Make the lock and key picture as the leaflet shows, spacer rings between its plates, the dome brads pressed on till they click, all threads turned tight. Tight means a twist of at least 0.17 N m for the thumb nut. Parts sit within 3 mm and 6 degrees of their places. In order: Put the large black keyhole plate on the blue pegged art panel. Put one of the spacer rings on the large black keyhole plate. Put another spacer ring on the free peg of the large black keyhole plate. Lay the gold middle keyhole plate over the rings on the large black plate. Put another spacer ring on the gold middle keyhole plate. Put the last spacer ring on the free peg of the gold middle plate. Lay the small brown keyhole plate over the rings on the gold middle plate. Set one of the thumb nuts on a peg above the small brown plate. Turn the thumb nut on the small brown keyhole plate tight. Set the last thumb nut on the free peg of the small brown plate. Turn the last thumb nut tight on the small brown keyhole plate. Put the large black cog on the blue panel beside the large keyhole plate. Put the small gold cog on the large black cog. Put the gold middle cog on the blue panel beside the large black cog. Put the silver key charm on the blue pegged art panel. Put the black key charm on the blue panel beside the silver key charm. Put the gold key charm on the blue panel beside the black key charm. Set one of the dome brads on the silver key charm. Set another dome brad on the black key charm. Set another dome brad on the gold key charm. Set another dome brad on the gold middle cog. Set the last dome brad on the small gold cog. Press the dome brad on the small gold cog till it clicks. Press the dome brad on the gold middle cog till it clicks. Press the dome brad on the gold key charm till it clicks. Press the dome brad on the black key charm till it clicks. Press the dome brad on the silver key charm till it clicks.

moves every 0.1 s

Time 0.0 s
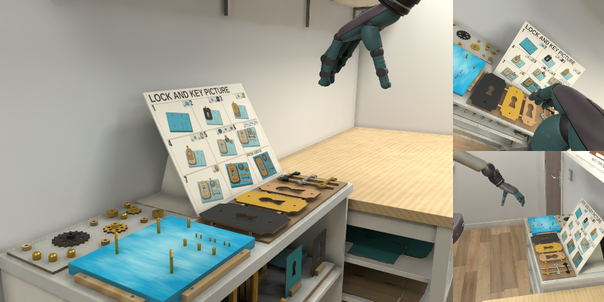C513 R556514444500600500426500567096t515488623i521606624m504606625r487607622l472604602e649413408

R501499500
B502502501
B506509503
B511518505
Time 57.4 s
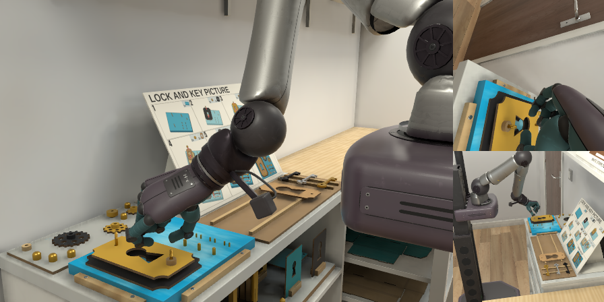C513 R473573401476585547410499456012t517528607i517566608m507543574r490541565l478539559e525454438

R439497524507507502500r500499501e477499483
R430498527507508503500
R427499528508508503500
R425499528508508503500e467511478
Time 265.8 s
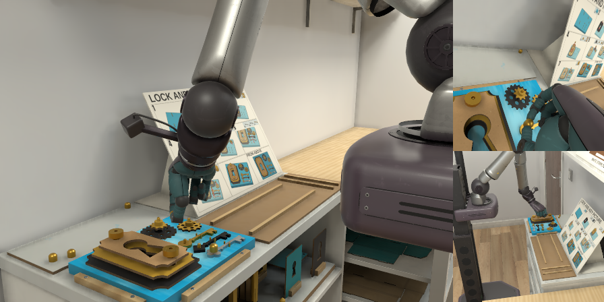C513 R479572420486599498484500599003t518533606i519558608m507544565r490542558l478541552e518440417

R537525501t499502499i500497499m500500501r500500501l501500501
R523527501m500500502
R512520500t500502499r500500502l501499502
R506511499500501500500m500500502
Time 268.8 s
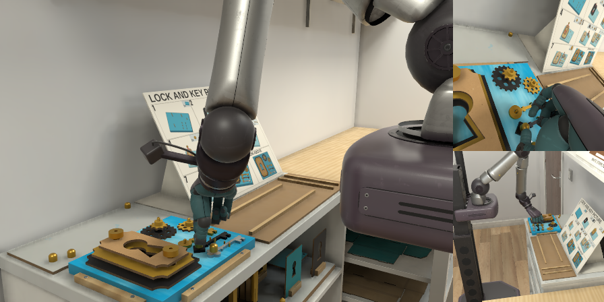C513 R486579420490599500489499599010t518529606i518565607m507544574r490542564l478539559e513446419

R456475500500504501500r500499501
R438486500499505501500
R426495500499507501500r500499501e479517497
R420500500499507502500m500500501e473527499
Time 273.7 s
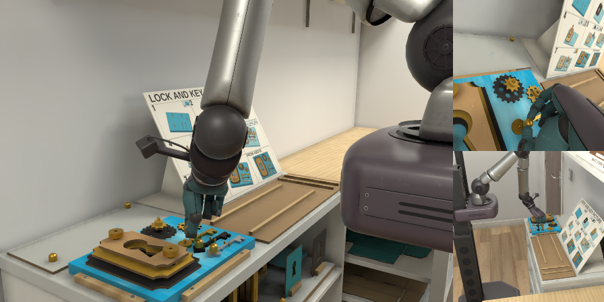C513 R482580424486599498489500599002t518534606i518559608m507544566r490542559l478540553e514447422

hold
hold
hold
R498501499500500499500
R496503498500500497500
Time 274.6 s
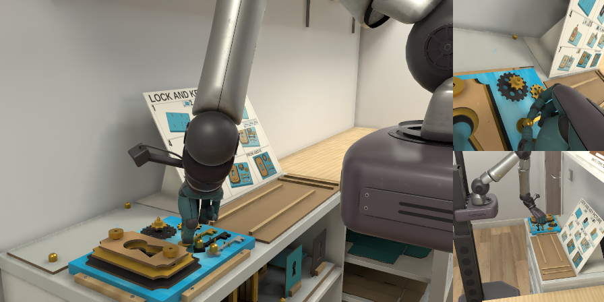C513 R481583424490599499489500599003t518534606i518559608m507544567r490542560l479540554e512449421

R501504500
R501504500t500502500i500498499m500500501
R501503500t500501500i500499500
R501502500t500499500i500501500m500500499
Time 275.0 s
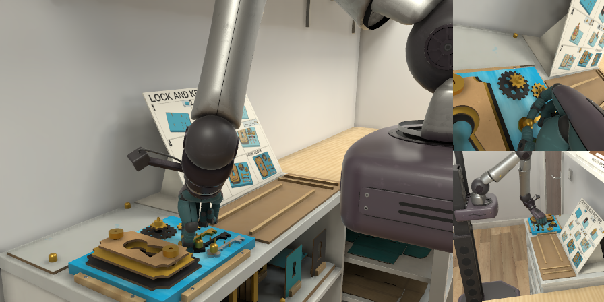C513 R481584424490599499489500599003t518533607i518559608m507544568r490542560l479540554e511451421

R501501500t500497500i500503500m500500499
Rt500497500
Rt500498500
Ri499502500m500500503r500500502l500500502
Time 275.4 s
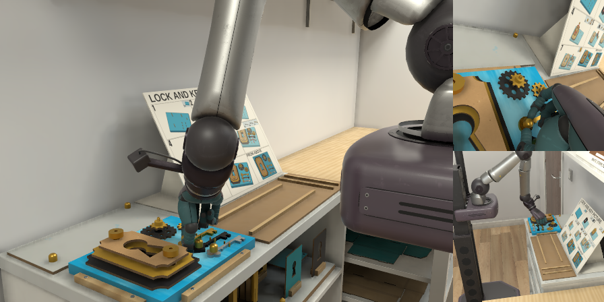C513 R481584424490599499489500599007t518530606i518562608m507544567r490542560l479540554e510451421

Rm500500505r500498503
Ri500501500m499500506r500499504
R501498500t500498500i500502500r500499503l500500502
R501489500
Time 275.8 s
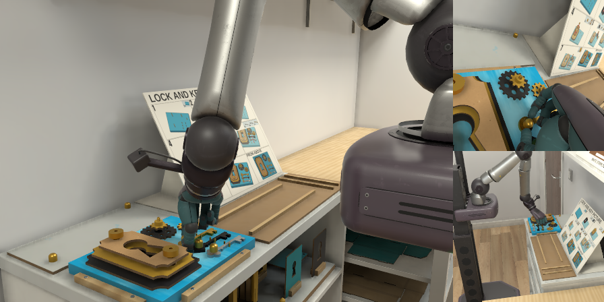C513 R481584424490599499489500599010t518529606i518564608m506544573r490540564l479540557e510451421

R499479500t500499500m500500501r500500502l500500502
R493470499m500500501
R484467498l500499501
R468473495
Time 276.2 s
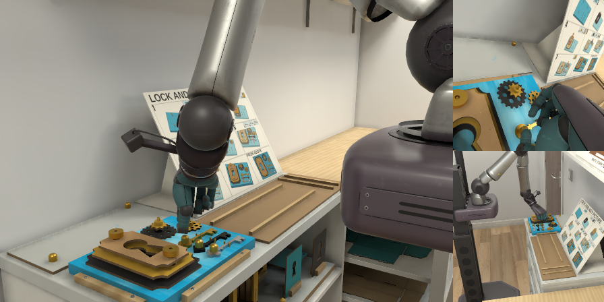C513 R478575424490599500489499599010t518529606i518565608m506544574r490540566l478540559e514444418

R453482493499500501500l500499501
R440492491
R433498490499500502500
R429500489e474525497
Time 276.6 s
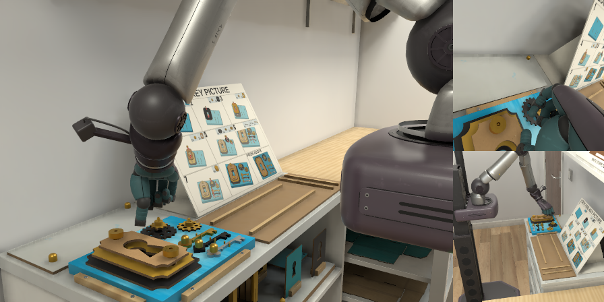C513 R459573421489599499489500599010t518529606i518565608m506544574r490540566l478539559e511445415

R428502489500500502500
R428503490500500502500
R430505490
R439512491500500502500
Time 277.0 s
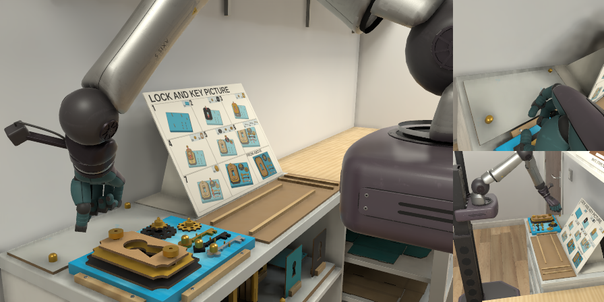C513 R436574418488599499489500599010t518529606i518565608m506544574r490540566l478539559e502454414

R451520493
R468525495
R482526498
R493519499
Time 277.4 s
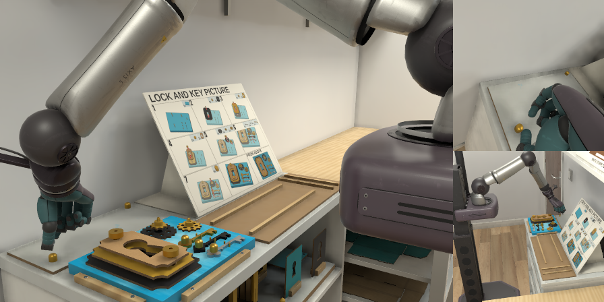C513 R426581416487599499489500599010t518529606i518565608m506544574r490540566l478539559e495465411

hold
hold
hold
hold
R501506501
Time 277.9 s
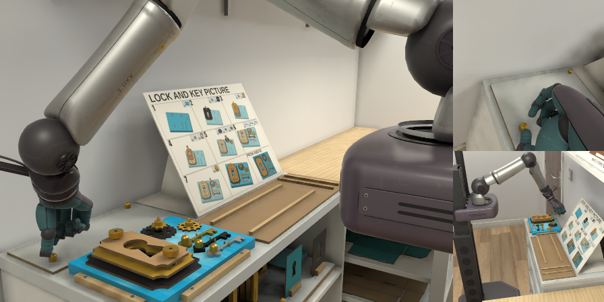C513 R425583416486599499489500599010t518529606i518565608m506544574r490540566l478539559e493467411

R501512502
R502516502
R501515501t500505500i500495500
R502511500
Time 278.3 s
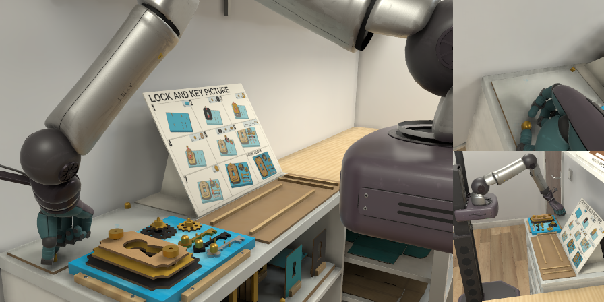C513 R425588417486599499489500599009t518530606i518564608m506544574r490540566l478539559e492470411

Ri501494500
Rt500502500i501494500
R501501500t500498500i500499500
Rt500499499i500498499m500500499r500500499l501500499
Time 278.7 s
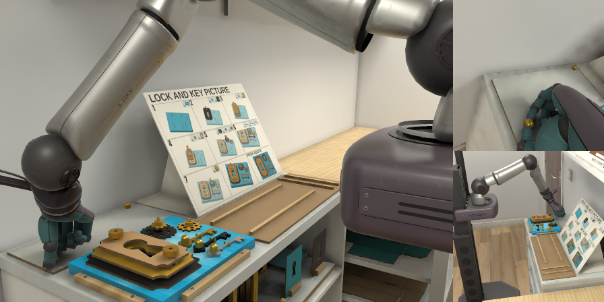C513 R425589417486599499489500599004t518533607i518559608m506544574r490540566l478539559e492471411

Rt500502498i500497498m500500497r500500497l501500497
Ri500498498
Rt501504499i501497499m500500497r500500497l501500497
R502499500i501496499m500500497r500500497l500500498
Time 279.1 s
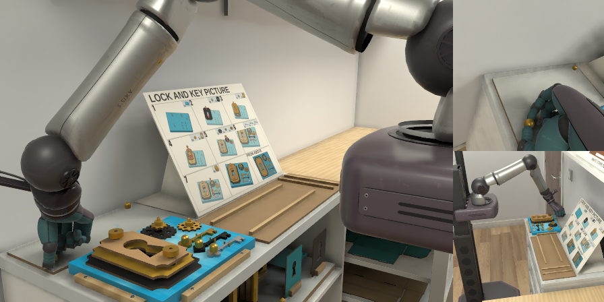C513 R425589417486599499489500599003t518533605i518559607m506544571r491540563l479539556e492472411

R502495500m500500497l500500498
R502488500m500500497r499500497l500501498
R504475502t500503499m500500497l500501498
R509464505
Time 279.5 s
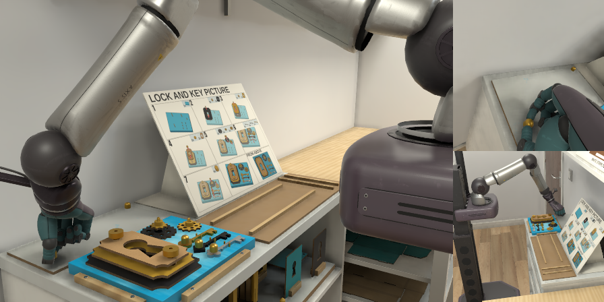C513 R425587417486599499489500599002t518534606i519558608m506544567r490540559l479540554e493469411

R521462510m500501498r500501498l500501499
R534466516
R550477525
R562487531r500502499
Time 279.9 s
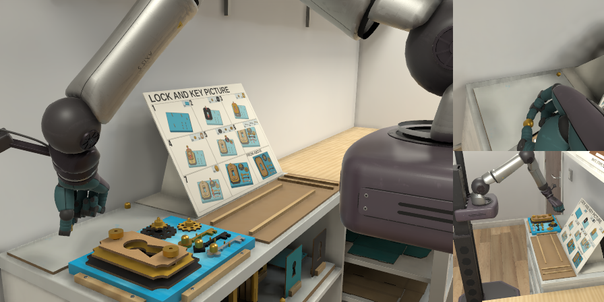C513 R434576421486599499489500599003t518534606i519558608m506545565r490541558l478541553e500458414

R571495536
R574498537
R576499537
R576500536
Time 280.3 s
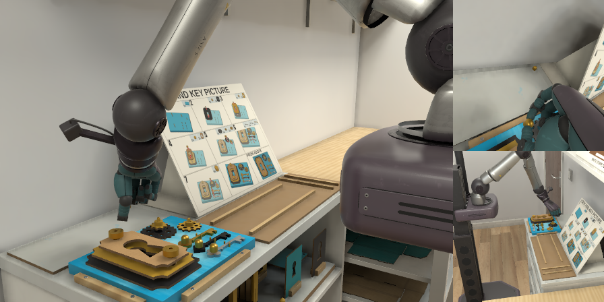C513 R452575431486599499489500599003t518534606i519558608m506545565r490543557l478541553e511448419

R575501536e537482520
R570503533
R556509526
R539513518
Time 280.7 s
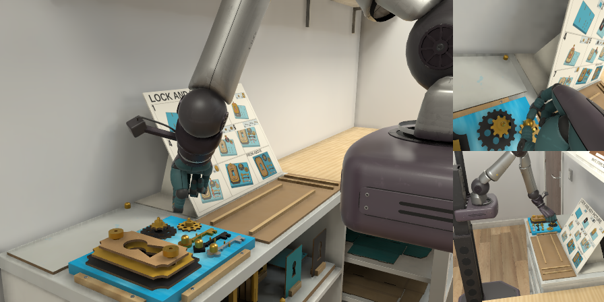C513 R477576443486599499489500599003t518534606i519558608m506545565r490543557l478541553e522444425

R522512509
hold
hold
hold
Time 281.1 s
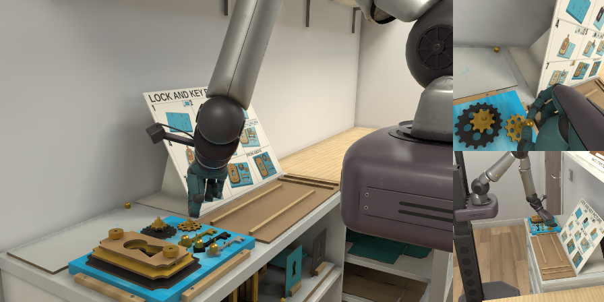C513 R482579445486599498489500599003t518534606i519558608m506545565r490543557l478541553e523445428

hold
hold
R499501500
R496503500
R495504499
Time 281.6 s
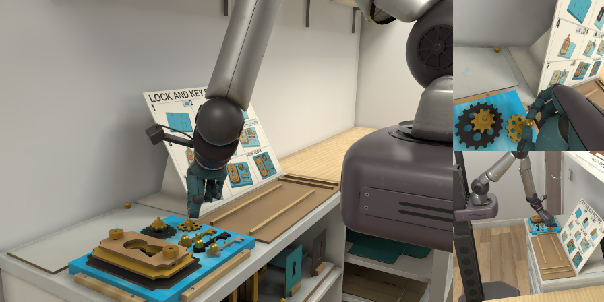C513 R482579445486599499489500599003t518534606i519558608m506545565r490543557l478541553e523446428

R496504499
R497504499501500501500
R499505499
R500505500
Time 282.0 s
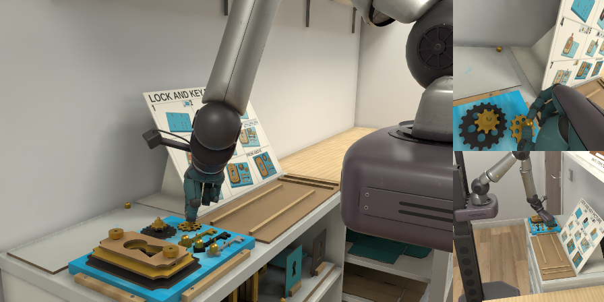C513 R480581445486599499489499599003t518534606i519558608m506545565r490543557l478541553e521448429

R501504500t500502499i500497499
R501503500t500501500i500499500
R501502500t500499500i500501500
Rt500496501i500503499
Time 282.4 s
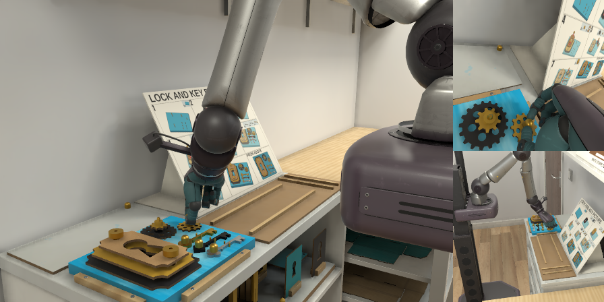C513 R480582445486599499489499599004t518533607i518559609m506545565r490543557l478541553e521449430

Rt500497500
Ri500502500
Rt500500499i500502500m500499503r500500502l500499502
Rm500499506l500499504
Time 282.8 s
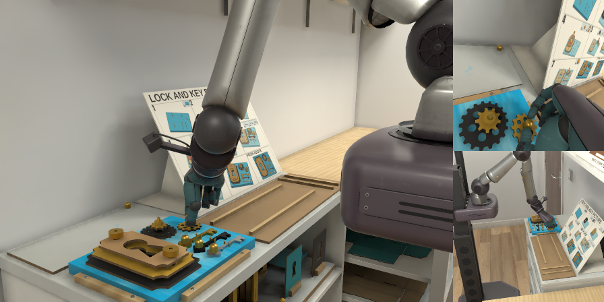C513 R480582445486599499489499599008t518530606i519562608m506544567r490543558l478540554e521449430

Ri499501500m500500506r500497504
R501498500t499499500i499503500m500500505r500499503l500500503
R500491500i499502500m500500504
R498484502m500500502r500500502l500500502
